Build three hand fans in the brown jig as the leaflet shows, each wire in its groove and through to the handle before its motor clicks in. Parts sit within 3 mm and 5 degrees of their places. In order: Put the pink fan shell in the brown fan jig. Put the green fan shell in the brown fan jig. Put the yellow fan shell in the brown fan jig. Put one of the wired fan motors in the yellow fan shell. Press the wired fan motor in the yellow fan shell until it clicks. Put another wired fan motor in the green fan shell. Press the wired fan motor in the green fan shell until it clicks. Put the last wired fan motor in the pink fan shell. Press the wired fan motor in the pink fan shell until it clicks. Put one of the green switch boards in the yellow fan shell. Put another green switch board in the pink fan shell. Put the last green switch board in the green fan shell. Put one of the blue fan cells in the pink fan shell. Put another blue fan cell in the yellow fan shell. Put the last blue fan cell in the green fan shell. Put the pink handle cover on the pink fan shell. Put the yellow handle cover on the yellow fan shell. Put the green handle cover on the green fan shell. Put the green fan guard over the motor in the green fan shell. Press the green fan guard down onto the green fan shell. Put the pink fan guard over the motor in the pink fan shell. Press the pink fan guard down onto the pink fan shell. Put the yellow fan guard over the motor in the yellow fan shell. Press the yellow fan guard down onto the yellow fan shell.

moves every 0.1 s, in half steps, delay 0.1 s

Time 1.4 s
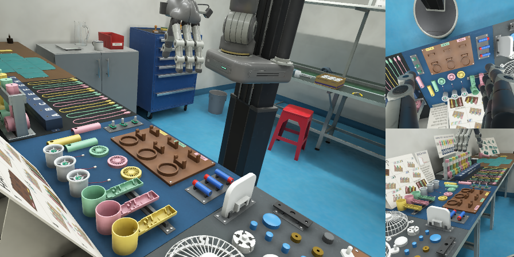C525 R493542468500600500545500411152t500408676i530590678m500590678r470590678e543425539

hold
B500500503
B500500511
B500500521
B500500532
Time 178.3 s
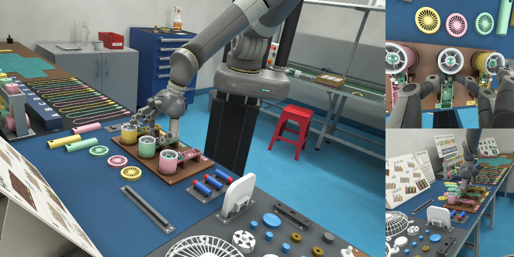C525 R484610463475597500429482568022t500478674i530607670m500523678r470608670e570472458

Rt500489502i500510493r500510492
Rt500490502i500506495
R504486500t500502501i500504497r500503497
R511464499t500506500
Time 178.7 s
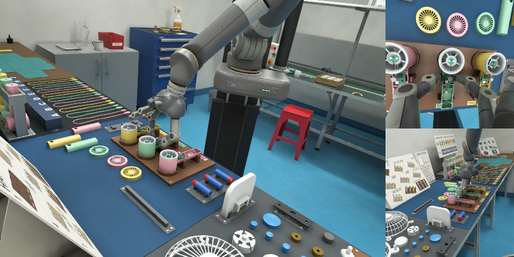C525 R484610463475597500429482568034t500467676i530624658m500524678r470623658e570472458

R520454491504490498500t500508500i500504496
R528454476507478497500i500502498
R531466466509470496500
R529484462508466494500i500503497
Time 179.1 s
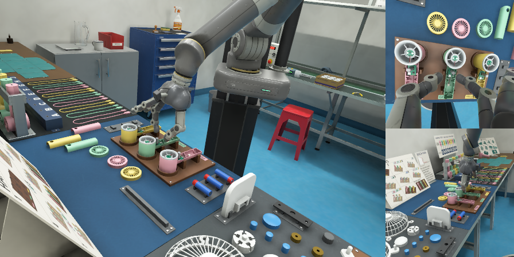C525 R488601460476597500424481562028t500473676i530623658m500524678r470624657e577467464

R527496463508466494500i500503497
R526500461508466494500
R526500461506464493500
R527498463506464493500
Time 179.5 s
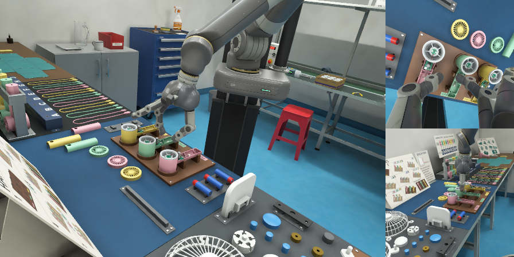C525 R495599452480598500410482538027t500474676i530622659m500524678r470625657e580465467

R525498464506466493500
R525500464506466493500
R527502463506466493500
R524500462504466494500
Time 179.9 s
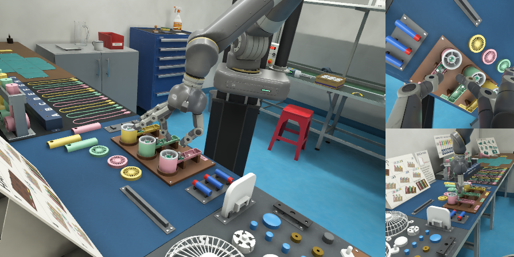C525 R501599444485599500402485511027t500474676i530622659m500524678r470625657e579463468

R525498464504466494500
R527500463504466494500
R527500463504464494500
R524500462502464495500e495500498
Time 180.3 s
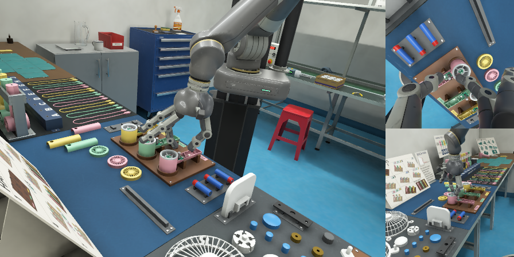C525 R507599435490599500402490484027t500474676i530622659m500524678r470625657e578462468

R524500462501466493500
R527500463503466492500
R527500463502464495500
R527504463502464495500
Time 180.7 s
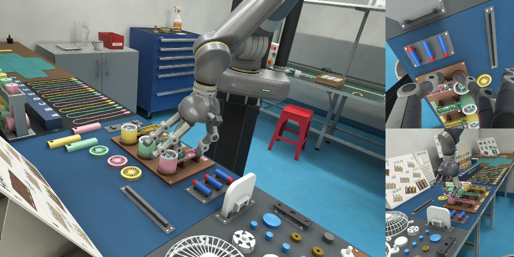C525 R513599427494600500410495457027t500474676i530622659m500524678r470625657e576463468

R530516460501466493500
R531528457499468494500
R525534464500476496500
R520532476498486496500
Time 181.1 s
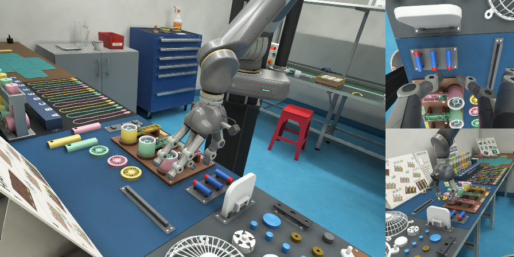C525 R519602418499600500424499435027t500474676i530622659m500524678r470625657e574465465

R512520488499492498500
R504506494
hold
hold
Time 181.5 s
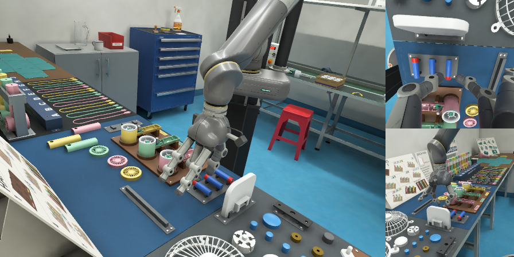C525 R522607414500600501430500429027t500474676i530622659m500524678r470625657e573468462

hold
R499514503498502501500
R499530503
R498538501
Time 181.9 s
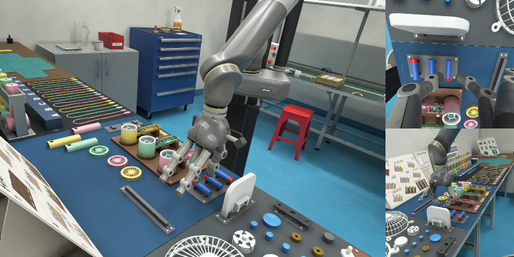C525 R522609414500600500429500430027t500474676i530622659m500524678r470625657e573468461

R499540498
R500534500
R500524500e499516489
R501512502e502510495
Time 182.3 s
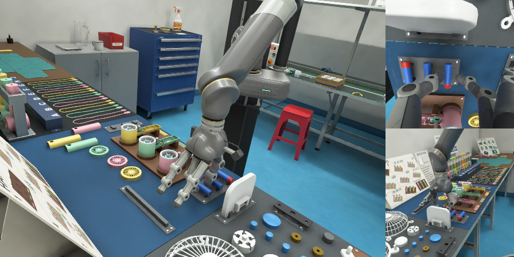C525 R522617414500600500429500430027t500474676i530622659m500524678r470625657e571473457

hold
hold
R500500500
Rt500505500i500503497m500497501
Rm500491501
